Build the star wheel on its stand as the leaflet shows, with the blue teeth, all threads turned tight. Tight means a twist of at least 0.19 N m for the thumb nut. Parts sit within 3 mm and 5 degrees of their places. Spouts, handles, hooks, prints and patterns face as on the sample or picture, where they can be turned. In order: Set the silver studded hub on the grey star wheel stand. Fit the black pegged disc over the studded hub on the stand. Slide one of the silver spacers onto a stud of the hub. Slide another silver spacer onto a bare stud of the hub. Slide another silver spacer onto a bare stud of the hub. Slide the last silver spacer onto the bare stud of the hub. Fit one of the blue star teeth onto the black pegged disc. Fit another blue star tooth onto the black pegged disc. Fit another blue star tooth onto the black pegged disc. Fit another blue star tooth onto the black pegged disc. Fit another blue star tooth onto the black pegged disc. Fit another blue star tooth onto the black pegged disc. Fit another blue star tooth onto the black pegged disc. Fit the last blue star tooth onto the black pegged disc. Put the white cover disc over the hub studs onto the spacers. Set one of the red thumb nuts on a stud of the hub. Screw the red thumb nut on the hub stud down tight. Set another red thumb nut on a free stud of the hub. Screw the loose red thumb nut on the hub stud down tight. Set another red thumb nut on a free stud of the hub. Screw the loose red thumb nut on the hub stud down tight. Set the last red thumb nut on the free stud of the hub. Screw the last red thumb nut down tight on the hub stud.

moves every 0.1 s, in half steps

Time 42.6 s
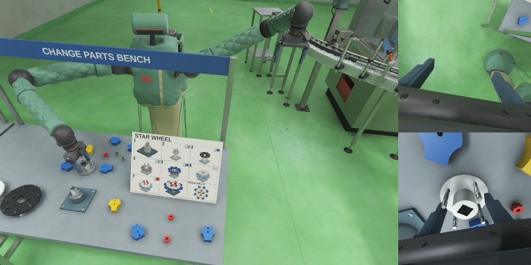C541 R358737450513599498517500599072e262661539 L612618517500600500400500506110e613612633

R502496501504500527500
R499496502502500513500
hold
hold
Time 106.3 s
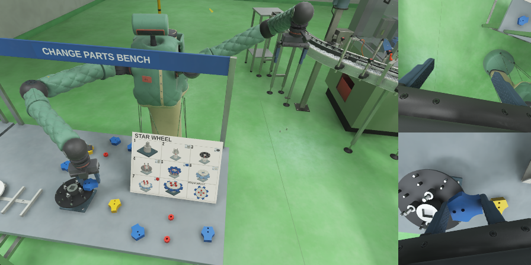C541 R384720410500600500597500524057e299657504 L612618517500600500400500506110e613612634

R497508503
R499508502
R499508502
R499508502
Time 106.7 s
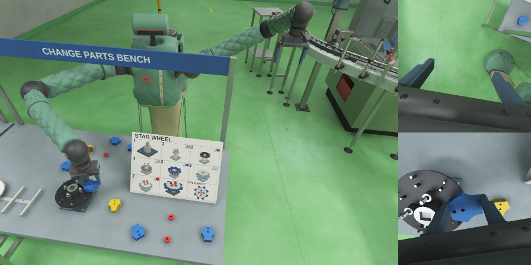C541 R384722410500600500597500524057e299658504 L612618517500600500400500506110e613612634

R497508503
R497508503
R497508501
R499506502
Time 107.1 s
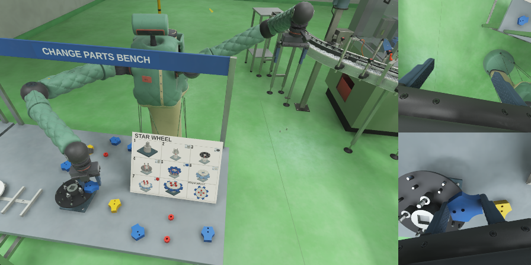C541 R384724410500600500597500524057e298659504 L611618517500600500400500506110e613612634

hold
hold
R497496501
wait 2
R499498504
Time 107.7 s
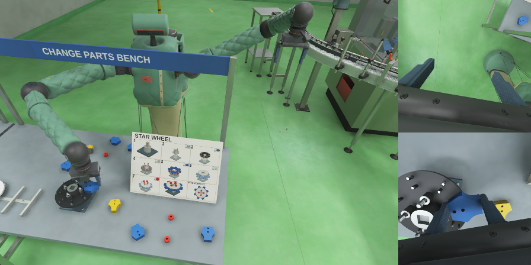C541 R384724410500600500597500524057e299660504 L612618517500600500400500506110e613612634

hold
R499498502500500500513
hold
hold
